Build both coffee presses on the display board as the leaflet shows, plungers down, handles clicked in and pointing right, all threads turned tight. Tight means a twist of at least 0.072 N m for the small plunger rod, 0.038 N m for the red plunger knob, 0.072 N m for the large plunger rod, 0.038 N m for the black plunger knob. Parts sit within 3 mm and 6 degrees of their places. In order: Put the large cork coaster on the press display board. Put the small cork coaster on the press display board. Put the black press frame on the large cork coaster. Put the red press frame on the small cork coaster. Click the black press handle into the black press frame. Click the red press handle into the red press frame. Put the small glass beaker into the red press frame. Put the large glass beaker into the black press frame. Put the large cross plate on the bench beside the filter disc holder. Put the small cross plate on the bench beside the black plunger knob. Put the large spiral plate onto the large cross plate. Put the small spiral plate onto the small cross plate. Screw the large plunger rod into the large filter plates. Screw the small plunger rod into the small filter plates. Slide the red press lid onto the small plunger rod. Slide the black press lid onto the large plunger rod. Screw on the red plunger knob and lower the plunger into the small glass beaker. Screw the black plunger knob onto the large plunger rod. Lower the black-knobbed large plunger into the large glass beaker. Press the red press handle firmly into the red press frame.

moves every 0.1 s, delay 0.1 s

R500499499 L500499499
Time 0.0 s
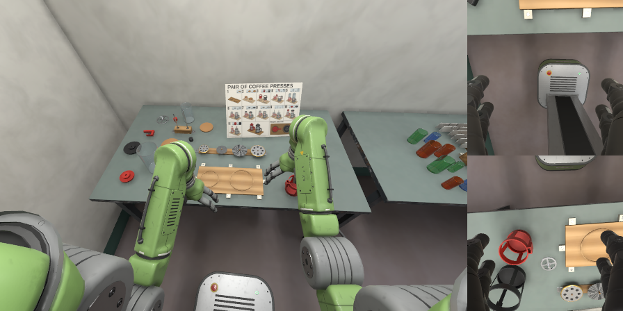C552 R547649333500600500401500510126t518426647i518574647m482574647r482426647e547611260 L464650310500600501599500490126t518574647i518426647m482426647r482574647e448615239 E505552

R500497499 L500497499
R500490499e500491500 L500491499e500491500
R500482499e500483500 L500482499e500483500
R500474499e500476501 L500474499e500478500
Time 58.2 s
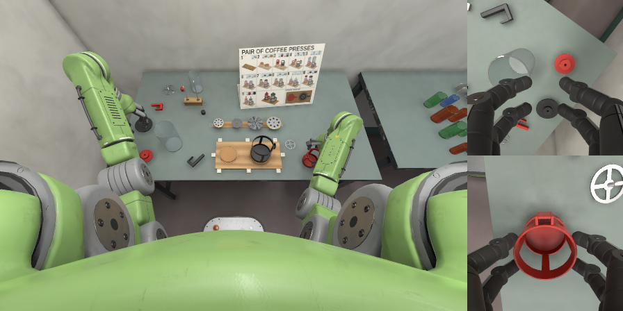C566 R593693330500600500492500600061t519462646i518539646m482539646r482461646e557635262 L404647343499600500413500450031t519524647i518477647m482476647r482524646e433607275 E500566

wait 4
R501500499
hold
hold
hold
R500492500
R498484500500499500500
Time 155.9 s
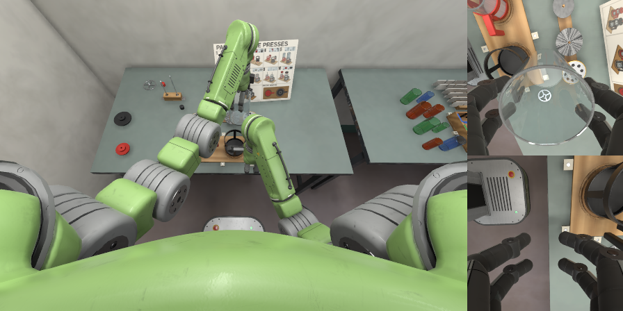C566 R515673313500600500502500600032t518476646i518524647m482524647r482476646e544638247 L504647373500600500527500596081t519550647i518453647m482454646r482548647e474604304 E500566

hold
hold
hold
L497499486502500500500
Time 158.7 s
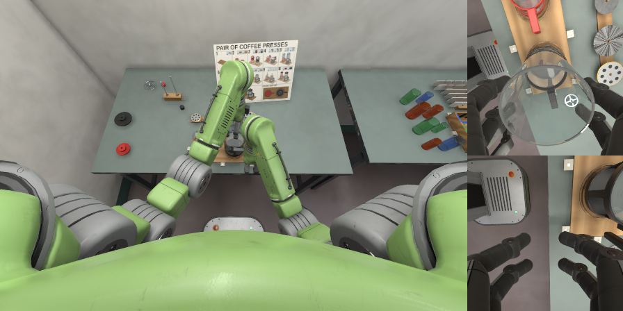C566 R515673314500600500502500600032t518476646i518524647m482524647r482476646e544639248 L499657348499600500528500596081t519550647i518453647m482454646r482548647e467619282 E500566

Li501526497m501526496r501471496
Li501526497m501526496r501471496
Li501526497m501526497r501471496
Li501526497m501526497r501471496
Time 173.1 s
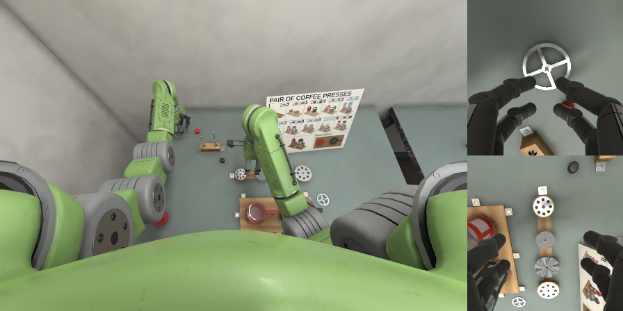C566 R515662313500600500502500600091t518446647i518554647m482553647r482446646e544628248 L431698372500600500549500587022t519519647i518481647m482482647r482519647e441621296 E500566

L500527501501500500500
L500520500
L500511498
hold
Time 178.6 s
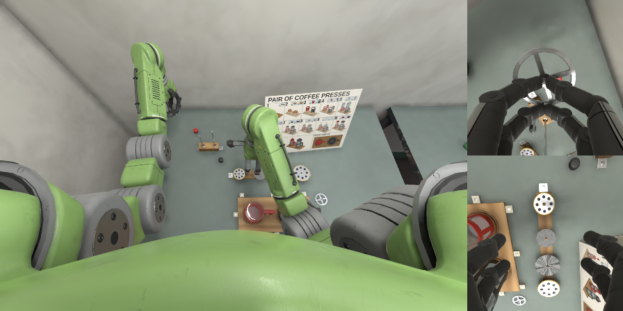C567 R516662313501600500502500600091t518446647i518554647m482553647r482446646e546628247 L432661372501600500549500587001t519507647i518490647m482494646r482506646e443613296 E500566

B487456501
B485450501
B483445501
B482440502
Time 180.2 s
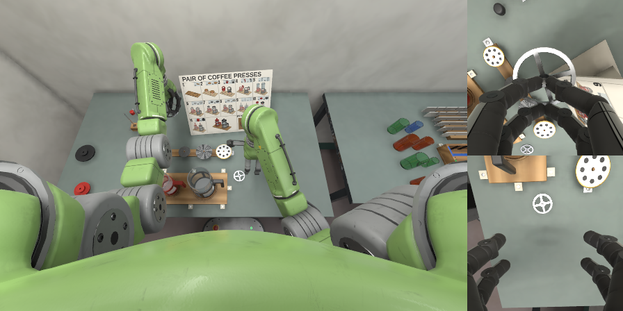C566 R514662314500600500502500600091t518446647i518554647m482553647r482446646e543628248 L431661373500600500549500587001t519507647i518490647m482494646r482506646e440613297 E500566

B490467500
B492475501
B495483501
B497492500
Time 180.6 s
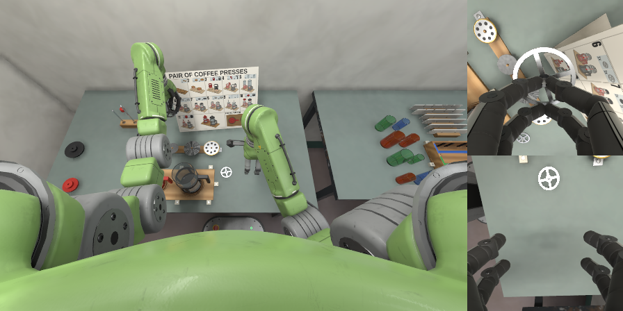C566 R514662314500600500502500600091t518446647i518554647m482553647r482446646e543628248 L430661373500600500549500587001t519507647i518490647m482494646r482506646e439613297 E500566

hold
hold
hold
hold
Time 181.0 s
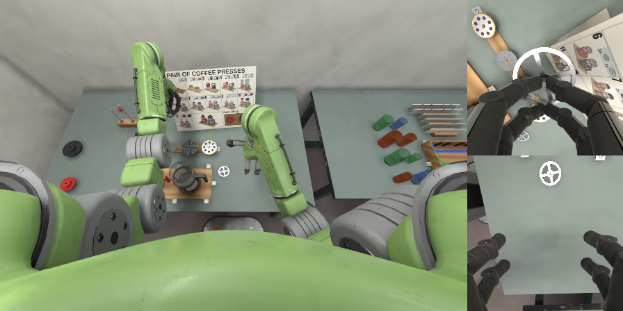C566 R514662314500600500502500600091t518446647i518554647m482553647r482446646e544628248 L431661373500600500549500587001t519507647i518490647m482494646r482506646e440613297 E500566

hold
hold
hold
hold
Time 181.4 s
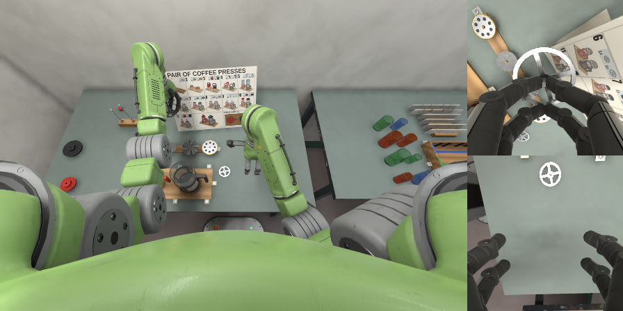C566 R515662313500600500502500600091t518446647i518554647m482553647r482446646e544628248 L431661373500600500549500587001t519507647i518490647m482494646r482506646e441613297 E500566

hold
R509497512 L513508494
R521495526 L527516488
R531493538 L539523483
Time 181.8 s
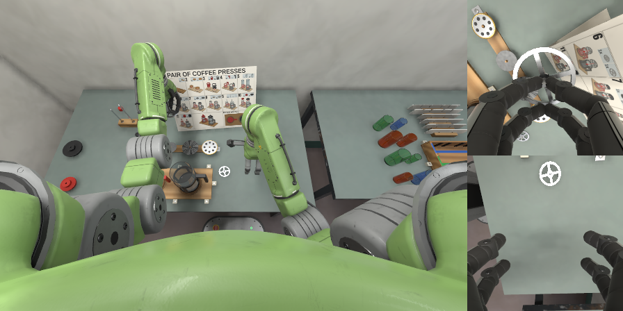C566 R516662315500600500501500600091t518446647i518554647m482553647r482446646e544627249 L433662372500600501549499587001t519507647i518490647m482494646r482506646e442614296 E500566

R535492541 L544525483
R532493535 L546527481500501500500
R526494525 L545527481
R522495517 L544527481
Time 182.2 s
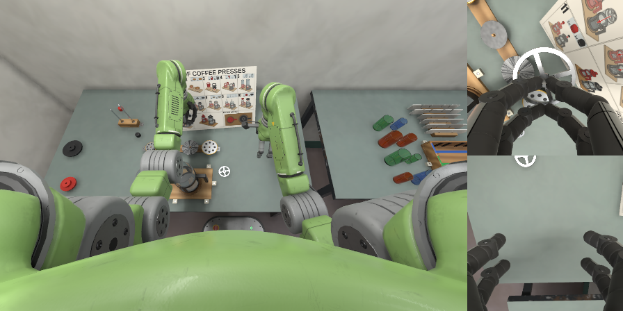C566 R528660330500600499502501600091t518446647i518554647m482553647r482446646e543624260 L449672365500600501550500587001t519507647i518490647m482494646r482506646e448622288 E500566

R522495514 L544527481
R524495511 L544527481
R528495509 L545527481
R535494507 L544527482500501499500
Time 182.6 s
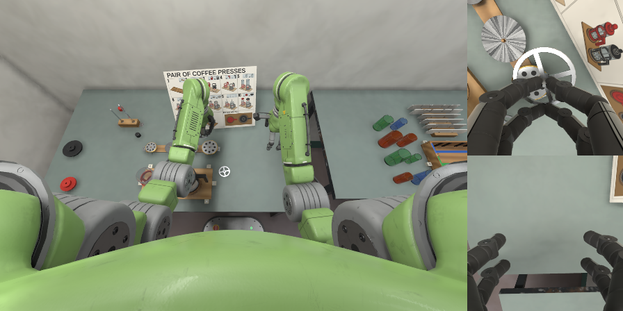C566 R538658337500600500502500600091t518446647i518554647m482553647r482446646e545622265 L468684358500600500550500587001t519507647i518490647m482494646r482506646e455628282 E500566

R541492506 L544527482
R538492503 L544527482
R535493502 L543526481
R542492502e511473501 L538523483500500500500e508504497
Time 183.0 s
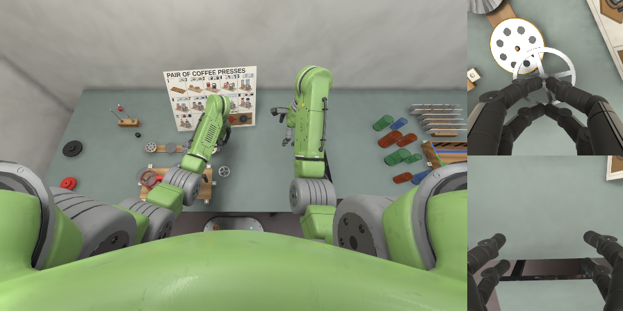C566 R553655340499600500502500600091t518446647i518554647m482553647r482446646e548620268 L486695351500600500551500586001t519507647i518490647m482494646r482506646e460631277 E500566

R553489504e515469505 L531518487e512502499
R560488505 L518510492e507500501
R561488505 L506504496e502501500
R552489504 Le500500500
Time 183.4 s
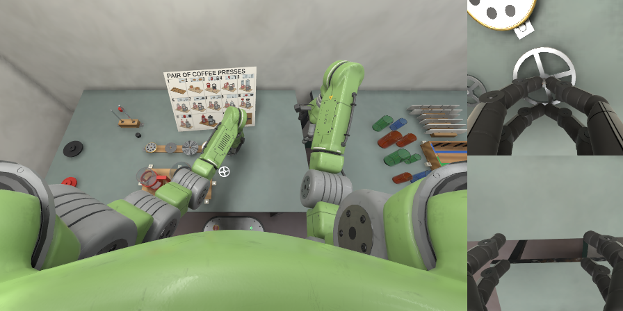C566 R574653342499600500502500600091t518446647i518554647m482553647r482446646e554611270 L499704345499600500551501586001t519507647i518490647m482494646r482506646e465633277 E500566

R539491503
R521494501
hold
hold
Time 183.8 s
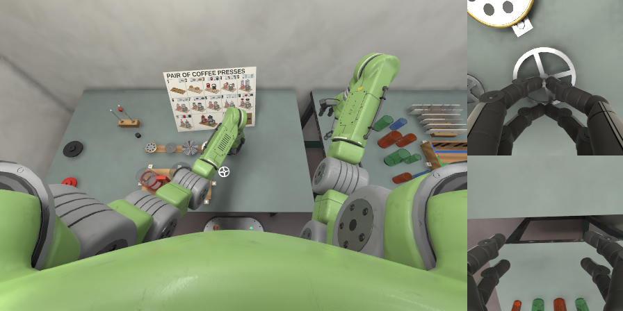C566 R590649343499600500502500600091t518446647i518554647m482553647r482446646e561607275 L499704345500600500551500586001t519507647i518490647m482494646r482506646e464633276 E500566

hold
hold
hold
hold
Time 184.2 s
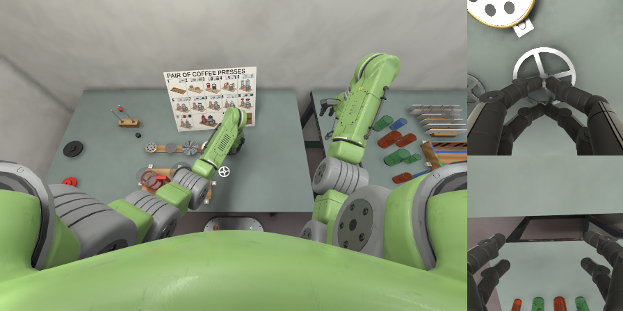C566 R591649343500600500502500600091t518446647i518554647m482553647r482446646e561607275 L499704345500600500551500586001t519507647i518490647m482494646r482506646e465633276 E500566

L499500500
R498498499 Li500514494
L498499499
hold
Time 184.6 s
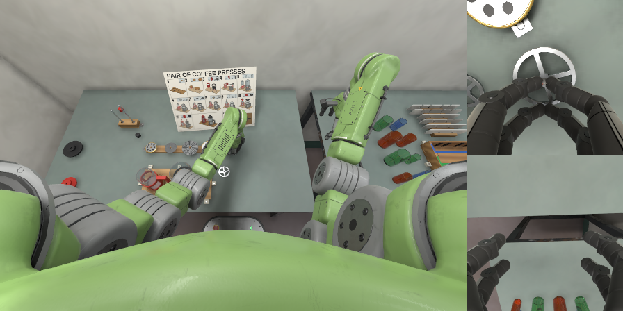C566 R590649343500600500502500600091t518446647i518554647m482553647r482446646e561607275 L499704345500600500551500586000t519507647i518490647m482494646r482506646e464633276 E500566

R499499499
L499503500
L500509500
L500511500
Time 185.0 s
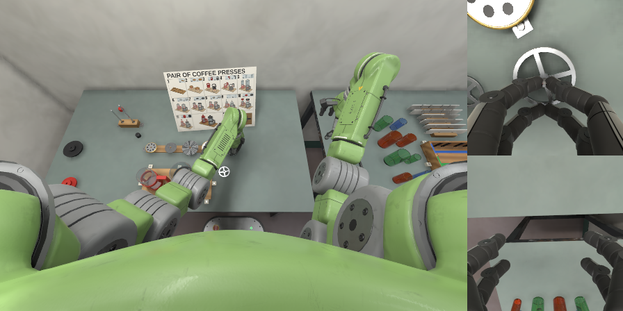C566 R590649343500600500502500600091t518446647i518554647m482553647r482446646e561607275 L498705346500600500551500586000t519507647i518490647m482494646r482506646e464633277 E500566

L499509500501501499500
L499506499t500496498i500507497m500505498r500495498
Lt500499500i500501500m500501500r500499500
Lt500501500i500499500m500499500r500501500
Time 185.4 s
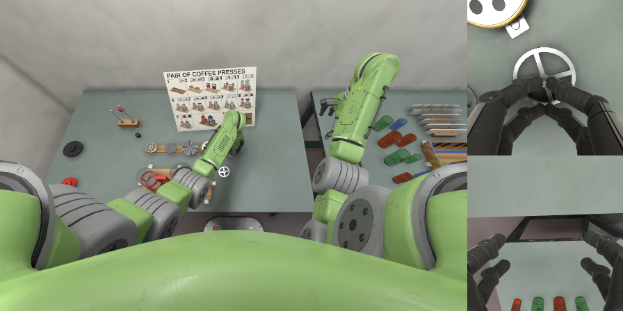C566 R590649343500600500502500600091t518446647i518554647m482553647r482446646e561607275 L499709346501600500551499586001t519507647i518490647m482494646r482506646e464633277 E500566

Lt500501500i500498500m500498500r500502500
Lt500502499i500498499m500498499r500502499
Lt500503500i500497500m500497500r500503500
Lt500509500i500493500m500491500r500509500
Lt500509500i500493500m500490501r500510501
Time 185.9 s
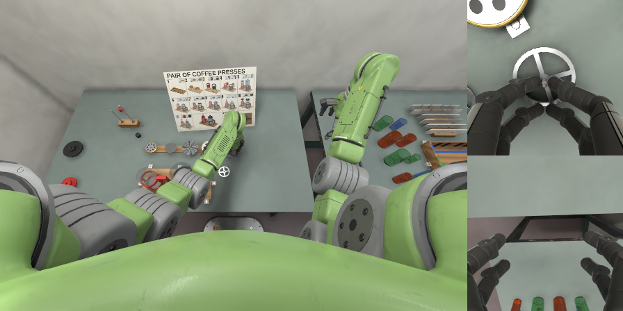C566 R590649343500600500502500600091t518446647i518554647m482553647r482446646e561607275 L499709346501600501551499586008t519511647i518487647m482491646r482510646e464633277 E500566

Li500495500
Li500498500
Lm500498500
hold
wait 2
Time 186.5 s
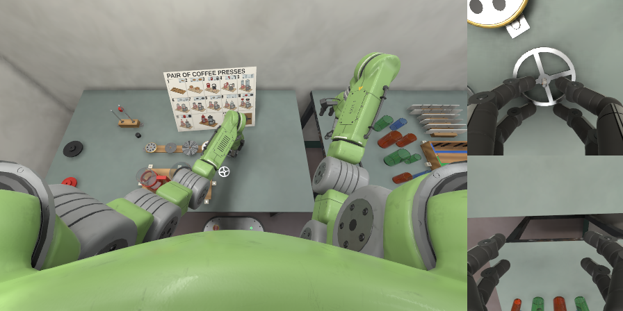C566 R590649343500600500502500600091t518446647i518554647m482553647r482446646e561607275 L499709346501600501551499586022t519519647i518481647m482481646r482518647e464633277 E500566

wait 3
L499498499
L499495499
L499490499
L498486496
L497483490
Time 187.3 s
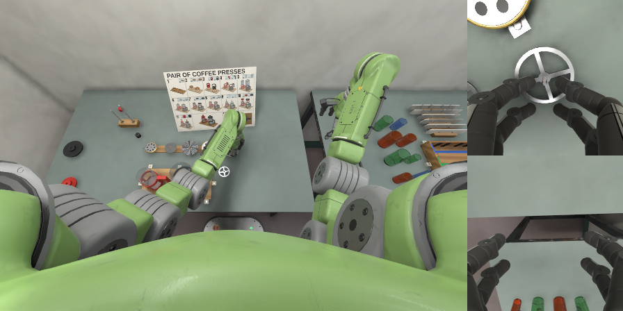C566 R590649343500600500502500600091t518446647i518554647m482553647r482446646e561607275 L499707345501600501551499586022t519519647i518481647m482481646r482518647e464633276 E500566

L493485477
L489487462
L485490450
L484491445
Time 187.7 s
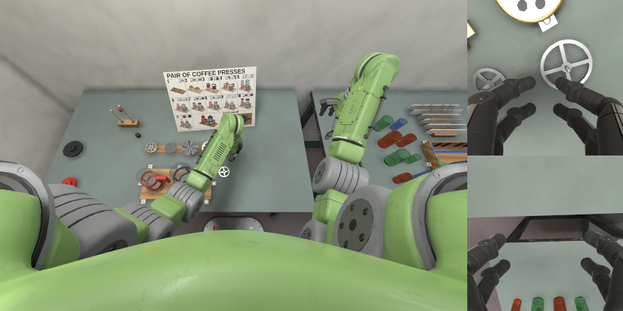C566 R590649343500600500502500600091t518446647i518554647m482553647r482446646e561607275 L495701334501600501551499586022t519519647i518481647m482481646r482519647e460636267 E500566

L485493450
L488494460498500501500
L492496475
L497498489499500500500
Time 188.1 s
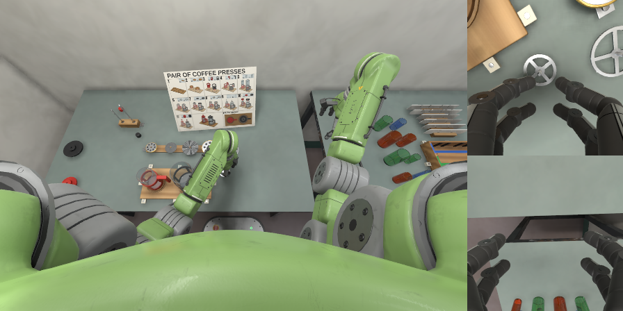C566 R591649344500600500502500600091t518446647i518554647m482553647r482446646e561607276 L490698317500600501551499586022t519519647i518481647m482481646r482519647e452640251 E500566

L499500496
hold
hold
L499500499
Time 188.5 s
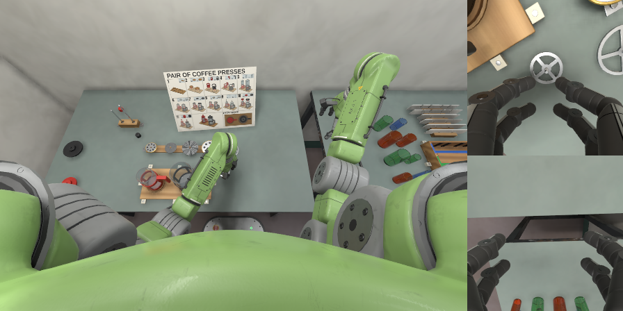C566 R590649343500600500502500600091t518446647i518554647m482553647r482446646e561607275 L490698315500600500551500586022t519519647i518481647m482481646r482519647e451640248 E500566

hold
L499501499
hold
hold
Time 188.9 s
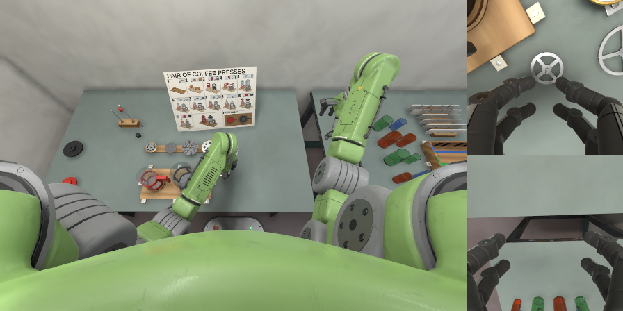C566 R591649344500600500502500600091t518446647i518554647m482553647r482446646e561607275 L490698315500600500551500586022t519519647i518481647m482481646r482519647e451640248 E500566

hold
L500513500
L500527501
L500528500
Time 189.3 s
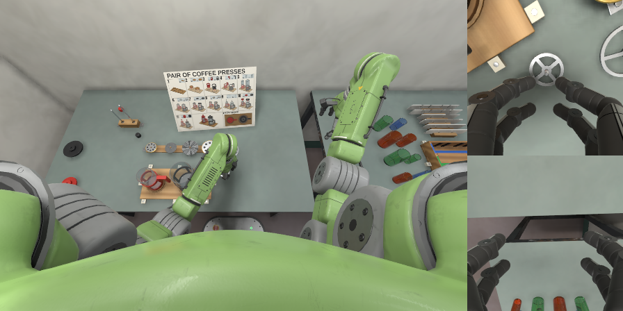C566 R591649344500600500502500600091t518446647i518554647m482553647r482446646e561607275 L490702315500600500551500586022t519519647i518481647m482481646r482519647e451640248 E500566

L500520500
L500510499
hold
L499500499
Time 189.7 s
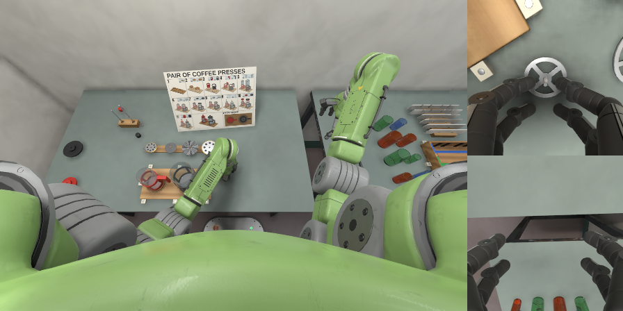C566 R591649343500600500502500600091t518446647i518554647m482553647r482446646e561607275 L490709315500600500551500586022t519519647i518481647m482481646r482519647e451641249 E500566

hold
Lt500497500i500503500m500502500r500497500
Lt500495500i500506500m500505500r500495500
Lt500495500r500495500
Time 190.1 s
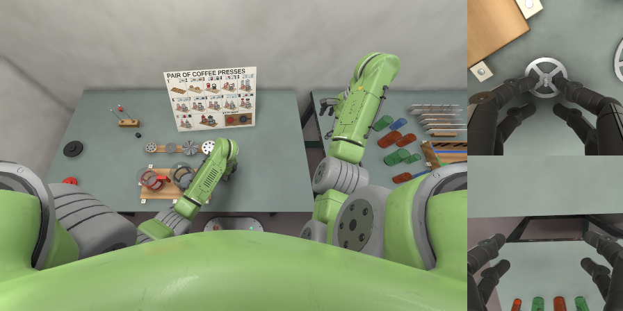C566 R591649344500600500502500600091t518446647i518554647m482553647r482446646e561607275 L490709316500600500551500586019t519517647i518482647m482482646r482517647e451641249 E500566

Lt500495500i500506500m500505500r500495500
Lt500495500i500506500m500505500r500495500
Lt500495500i500506500m500505500r500495500
Lt500495500i500506500m500505500r500495500
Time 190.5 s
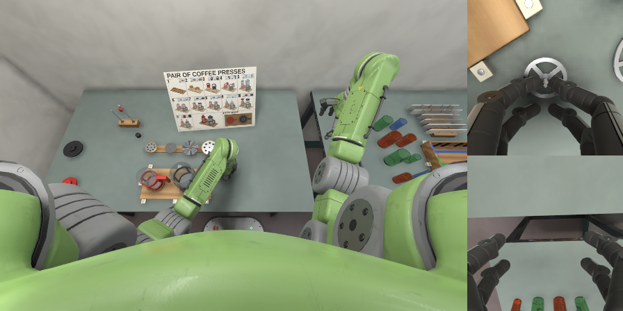C566 R591649343500600500502500600091t518446647i518554647m482553647r482446646e561607275 L490709316500600500551500586005t519511647i518489647m482488647r482511647e451641249 E500566

Lt500499500i500501500m500505500r500495500
Li500501499m500505500r500495500
Lt500497499i500505498m500502499r500498499
Lt500493497i500510496m500506497r500494497
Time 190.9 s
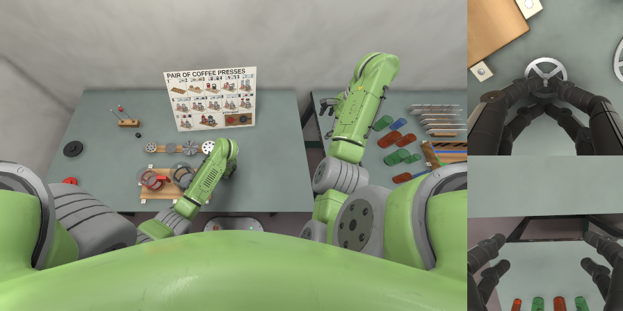C566 R591649343500600500502500600091t518446647i518554647m482553647r482446646e561607275 L490709316500600500551500586003t519510647i518490647m482493647r482507647e451641249 E500566

Lt500490496i500515494m500510494r500489494
Lt500490496m500510495
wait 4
L500499499
hold
hold
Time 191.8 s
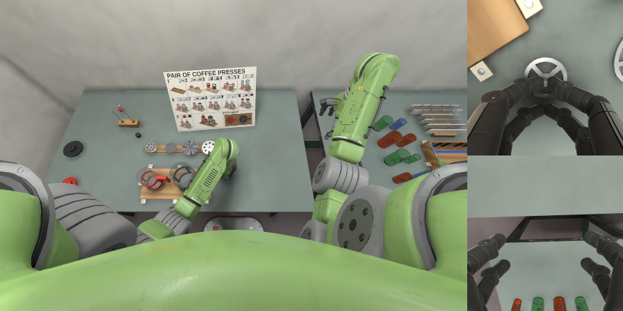C566 R591649343500600500502500600091t518446647i518554647m482553647r482446646e561607275 L490709316500600500551500586000t519508647i518492647m482494646r482505646e451641249 E500566

hold
L499493499
L499485499
L499474500
L499466500
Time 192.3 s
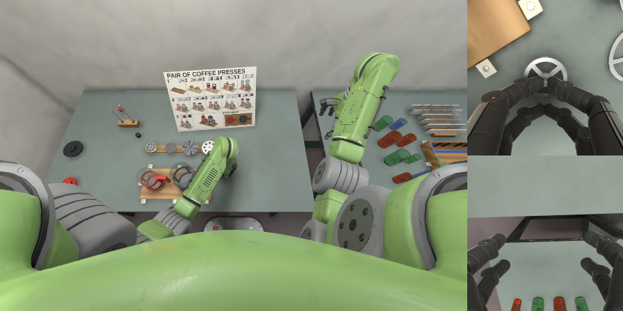C566 R591649343500600500502500600091t518446647i518554647m482553647r482446646e561607275 L490705315500600500551500586000t519508647i518492647m482494646r482505646e451641248 E500566

L500458500
L500454499
L500452499
L499451499
